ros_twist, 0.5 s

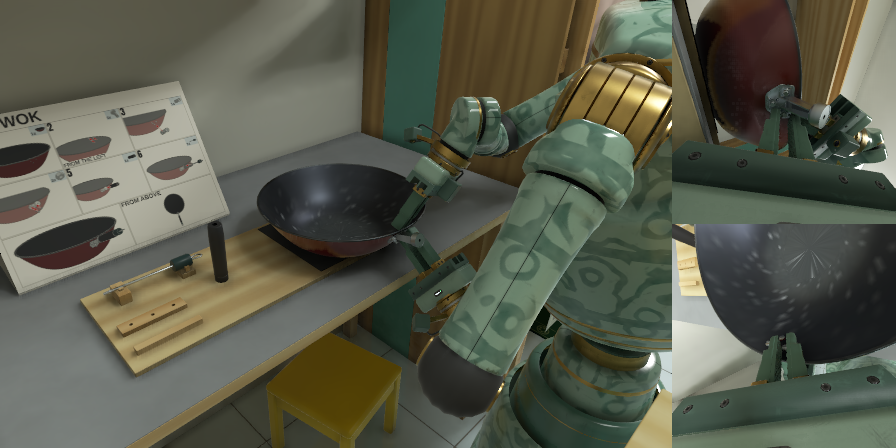R 363 134 99, 36 42 -84, 9 -91 -41, 9. L 342 138 76, 80 -21 56, -58 -4 81, 12. Base. Camera 24 830 537, 49 -71 -50, -82 -57 1

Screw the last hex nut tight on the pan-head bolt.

right_twist: {linear: {x: 0.000, y: 0.000, z: 0.000}, angular: {x: 0.00, y: 0.00, z: 0.00}}
right_gripper: {position: 0.006}
left_twist: {linear: {x: -0.001, y: 0.001, z: 0.002}, angular: {x: -0.24, y: 0.08, z: -0.17}}
left_gripper: {position: 0.000}
cmd_vel: {linear: {x: 0.000, y: 0.000}, angular: {z: 0.000}}
